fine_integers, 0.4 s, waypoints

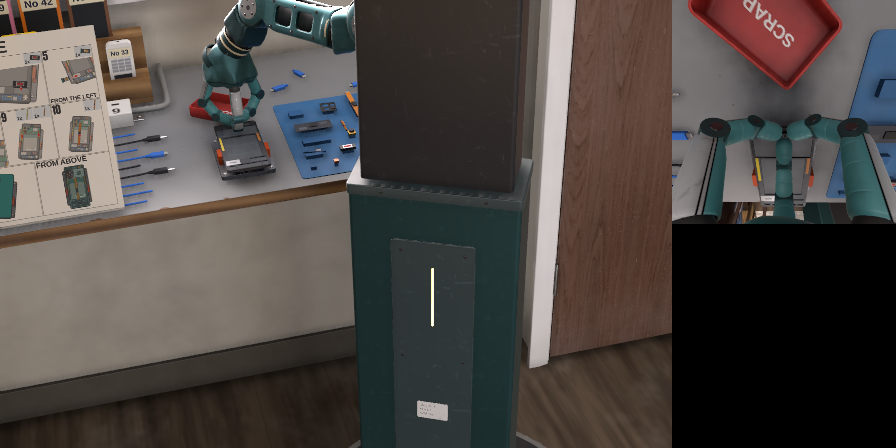R 263 446 23, 0 1 -100, -2 -100 -1, 8, tips 0 -12 137, 11 6 137, -11 6 137. Base. Camera -1395 -237 979, 80 24 -55, 26 -96 -5
26257,44574,2331,-31359,370,-7,801,0,-1171,13665,1113,643,13661,-1070,618,13682,0,0,0

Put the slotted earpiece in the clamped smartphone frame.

26559,44645,2203,-31365,372,-2,0,0,-679,13350,512,242,13155,-411,262,13229,-15,0,3
